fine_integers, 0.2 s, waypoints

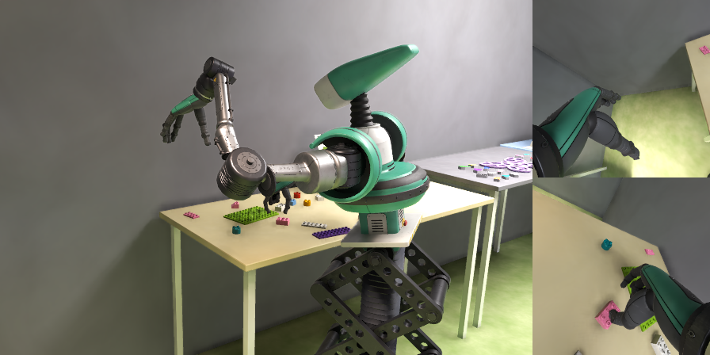R 441 -282 805, 1 0 -100, 88 47 1, 32, tips 15 15 123, 15 79 122, 6 45 63, -10 43 56, -22 42 51. L 489 263 1164, 0 0 -100, -100 0 0, 96, tips 15 12 123, 21 -106 124, 4 -106 125, -13 -107 122, -28 -104 102. Base. Camera -289 1503 1428, 39 -89 -25, -91 -40 2
44095,-28188,80511,16110,26886,49,3205,1514,1465,12327,1507,7853,12197,601,4488,6253,-993,4280,5601,-2182,4169,5062,48867,26265,116415,-22196,22230,58,9600,1509,1202,12308,2106,-10567,12423,400,-10622,12529,-1251,-10689,12155,-2811,-10440,10220,0,0,0

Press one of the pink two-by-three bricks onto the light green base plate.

43372,-28905,80050,18328,25432,36,3210,1522,1484,12328,1504,7915,12192,601,4490,6245,-1004,4304,5590,-2147,4170,5057,48860,26250,116424,-22194,22227,59,9600,1509,1202,12308,2106,-10567,12423,400,-10622,12529,-1251,-10689,12155,-2811,-10440,10220,8,20,3
